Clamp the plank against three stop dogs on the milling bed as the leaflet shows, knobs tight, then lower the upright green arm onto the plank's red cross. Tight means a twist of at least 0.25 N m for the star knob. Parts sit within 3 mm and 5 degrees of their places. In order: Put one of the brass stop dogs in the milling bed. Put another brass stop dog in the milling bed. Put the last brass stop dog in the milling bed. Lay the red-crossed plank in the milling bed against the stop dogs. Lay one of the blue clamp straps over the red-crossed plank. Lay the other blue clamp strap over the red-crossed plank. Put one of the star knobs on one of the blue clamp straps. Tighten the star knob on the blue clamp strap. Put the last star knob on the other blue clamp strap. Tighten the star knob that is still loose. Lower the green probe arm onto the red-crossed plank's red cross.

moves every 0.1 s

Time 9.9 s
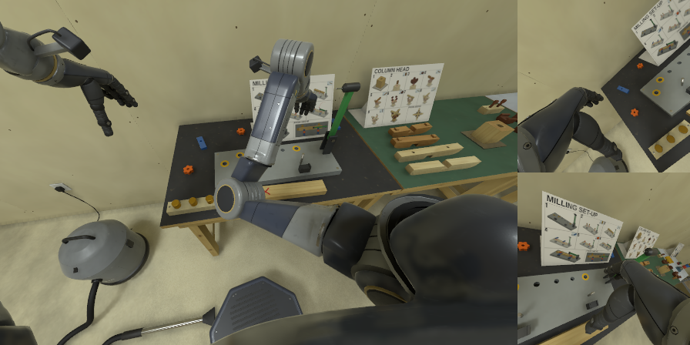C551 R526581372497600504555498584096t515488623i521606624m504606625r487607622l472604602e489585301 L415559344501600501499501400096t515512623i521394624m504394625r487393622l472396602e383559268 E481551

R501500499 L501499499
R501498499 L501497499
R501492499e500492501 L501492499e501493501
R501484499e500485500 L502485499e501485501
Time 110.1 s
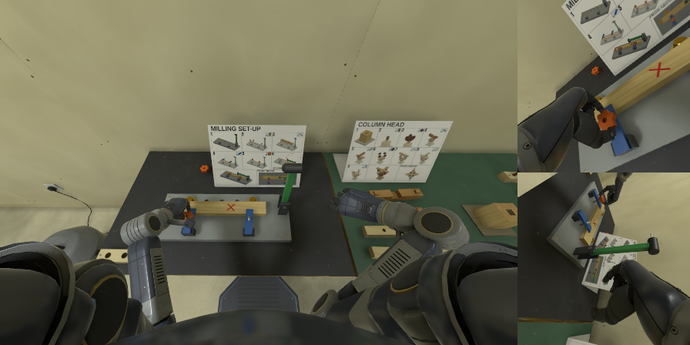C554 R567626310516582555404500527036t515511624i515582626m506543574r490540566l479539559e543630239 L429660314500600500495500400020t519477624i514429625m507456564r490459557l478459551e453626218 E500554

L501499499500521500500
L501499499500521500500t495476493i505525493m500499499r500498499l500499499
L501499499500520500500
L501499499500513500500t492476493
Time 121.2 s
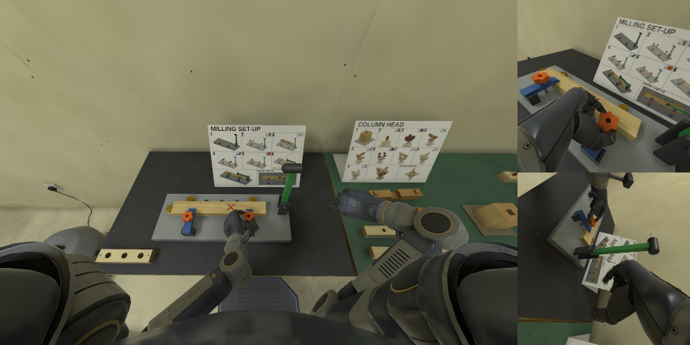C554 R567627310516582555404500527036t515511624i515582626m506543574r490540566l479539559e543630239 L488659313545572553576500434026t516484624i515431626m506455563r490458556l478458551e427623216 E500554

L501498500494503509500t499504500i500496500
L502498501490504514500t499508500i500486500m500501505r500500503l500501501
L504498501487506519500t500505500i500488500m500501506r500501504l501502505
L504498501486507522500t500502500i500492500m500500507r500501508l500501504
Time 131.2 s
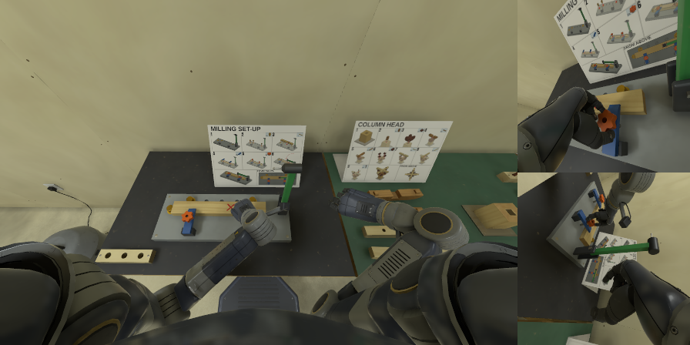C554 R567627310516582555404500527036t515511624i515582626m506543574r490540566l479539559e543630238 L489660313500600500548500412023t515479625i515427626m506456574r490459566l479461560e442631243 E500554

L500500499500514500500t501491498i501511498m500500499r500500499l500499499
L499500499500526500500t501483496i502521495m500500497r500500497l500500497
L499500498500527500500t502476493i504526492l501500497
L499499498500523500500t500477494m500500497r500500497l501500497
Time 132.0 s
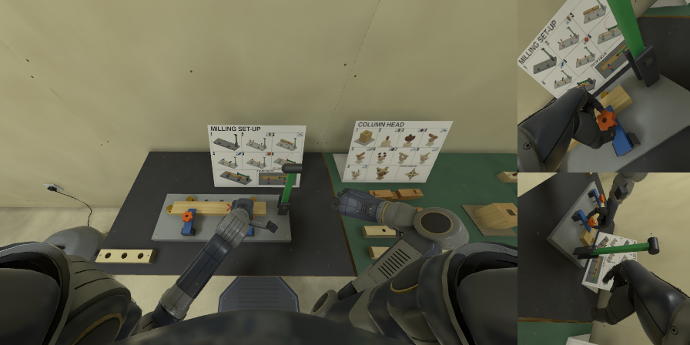C554 R567627310516582555404500527036t515511624i515582626m506543574r490540566l479539559e543630238 L489660313500600500485500401020t519477624i514429625m507456568r491460560l479460554e437629229 E500554

L500499499500521500500
L500499499500521500500m500500497r500499497l500499498
L500499498500521500500t495477494m500500497l500499498
L501499498500520500500t493477494
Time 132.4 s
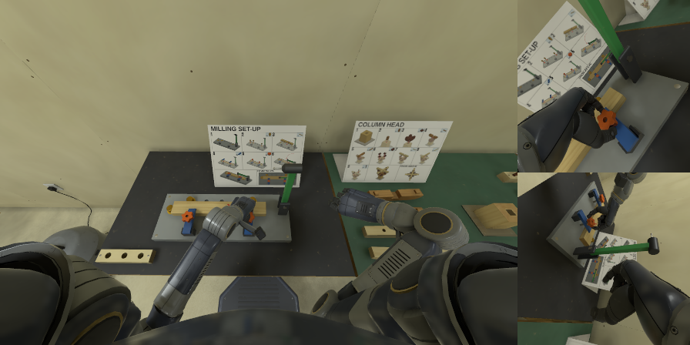C554 R567627310516582555404500527036t515511624i515582626m506543574r490540566l479539559e543630238 L489660313500600500456500410020t522477624i514428626m507456564r491459557l479459552e437628226 E500554

L501499498500513499500t491477493m500499498r499499499l500499499
hold
hold
R497497501495504501500t500504500i500497500 Lt493483496i504521495r500499500
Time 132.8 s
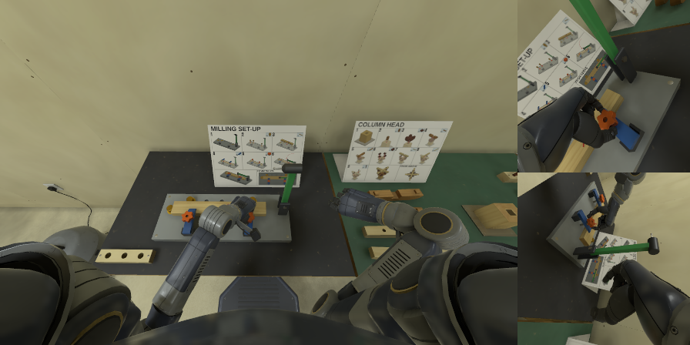C554 R567626310516582554404500528036t515511624i515582626m506543574r490540566l479539559e543630238 L489660313501600500451500413020t522477624i514428626m507455563r490458556l478459551e437628226 E500554

R494494504490508503500 L501500498500502500500t497494499i501507499r501500500
R491491507486513506500t500512499i501489499m500500498r500500498l500501498 Lt500501500i500499500
R489490509481517508500t500503500i501496499m500501500r500500499l500501500 Lt500502500i500498500r500501500
R487488510479519511500t500499500i500500499m500500501r501500500l500500501 L501499498t499503500i500497500
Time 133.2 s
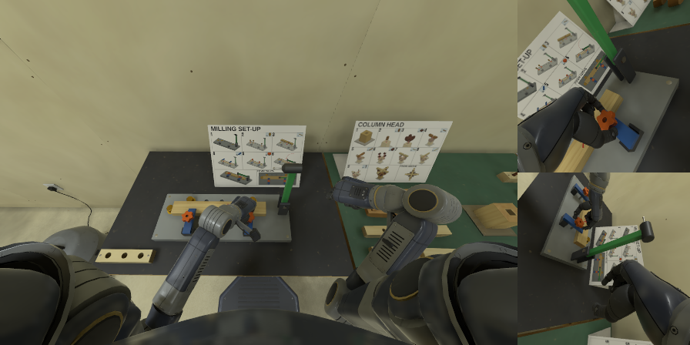C554 R562623313516594529412500548025t515519624i516574625m506544573r490540565l479540558e553631245 L489660313501600500449500414024t522479624i514425626m507455563r491459556l478459551e437628226 E500554

R487488511479520513500i499504500r500500501e537495529 L500497499t499504500i500497500
R487488511480520515500e538492524 L500488499500500500500t497510500i501491499m500501505r500500503l501502502
R488488510481520516500e533491519 L497476499500498499500t495509500m500502507r500501504l500502505
R488489509482521518500e528491514 L489463500497491495500t495506500i501495500m500501508r499499505l500501504
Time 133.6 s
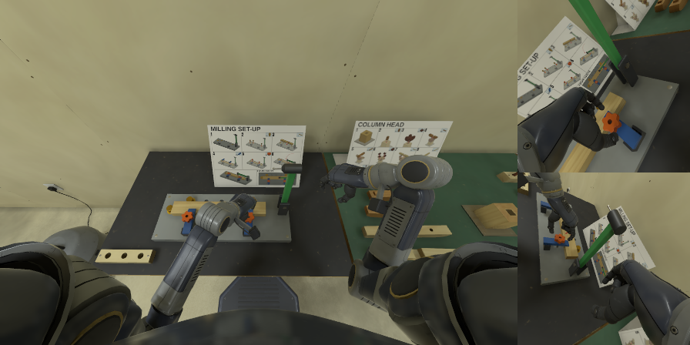C554 R556618317497600496431500572030t515515624i515578625m506543575r490540566l479539560e569628256 L488652313502600499452500412036t519488624i514417625m507457568r490459560l479460554e438628227 E500554

R488490509484521520500e524492507 L478455503495484490500t496502500i501500500m500500506r500501506l500501503
R489490509486520521500e519493500 L461461505495481487500m500500505l500500502
R489490509487520521500e510496497 L446472506495480487500i500501500
R488491507488521522500e496502495 L438484505496480486500t499500500r500500502l500500502
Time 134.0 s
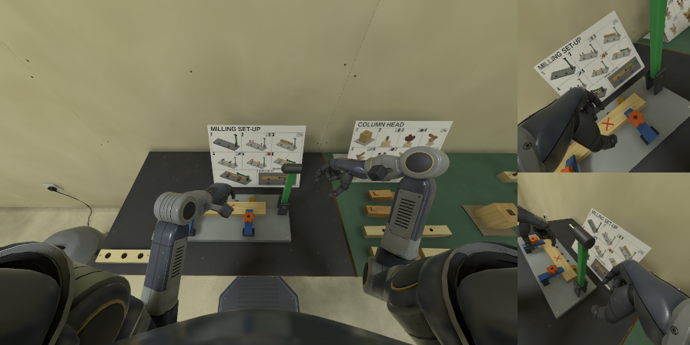C554 R551615320467593482453500588030t515515624i515578625m506543575r490540566l479539560e577625257 L473638315520598495475500403036t516489624i515418625m507457574r490460564l478461557e442629228 E500554

R487492506490521523500e485507492 L436493506498480486500
R486493506493520524500 L435499506499480486500l500500502
R487494506494520524500 L435501506500480486500l501500502
R487496505496519524500 L436501505501480486500
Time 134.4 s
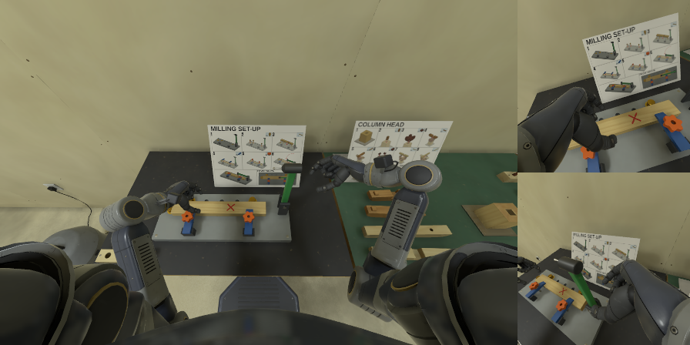C554 R543610324428568490486500599030t515515624i515578625m506543575r490540566l479539560e568629252 L443636319544590505510500401036t515489624i515418625m507457574r490460566l479461559e448629229 E500554

R486498503498518522500 L437502505502480487500
R484500502499512514500 L439504505503481487500
R483502502500506507500 L443507503504482488500
R489502501 L458511502503485491500
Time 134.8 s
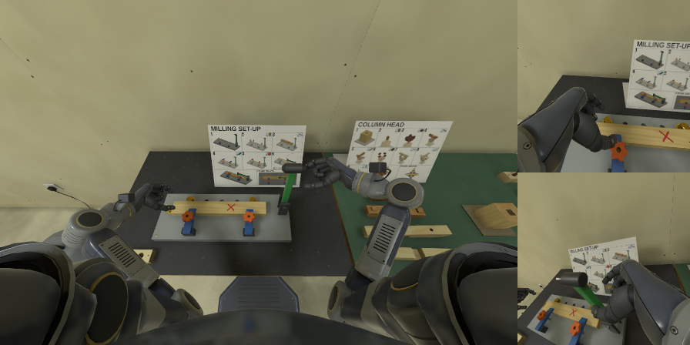C554 R536610326415553501502500600030t515515624i515578625m506543575r490540566l479539560e555631244 L418638322557579523538500407036t515489624i515418625m507457574r490460566l479461560e451631240 E500554

L475513501502490495500
L489508500501495498500
hold
hold
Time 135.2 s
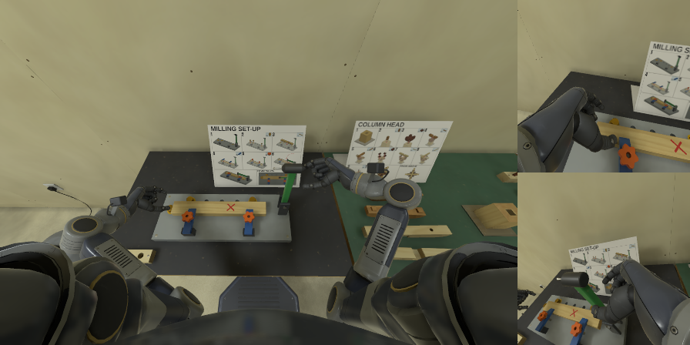C554 R536610326415553501502500600030t515515624i515578625m506543575r490540566l479539560e554631243 L413641323558577528544500410036t515489624i515418625m507457574r490460566l479461560e450631241 E500554

R500500499 L501500499
hold
hold
L501500500
R499500499
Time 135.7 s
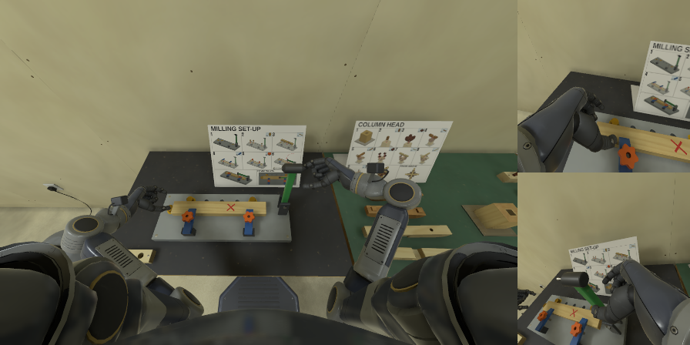C554 R536610326415553501502500600030t515515624i515578625m506543575r490540566l479539560e554631243 L413641323558577528543500410036t515489624i515418625m507457574r490460566l479461560e450631241 E500554

hold
hold
hold
R493504499t500506500i501495500
R485508499
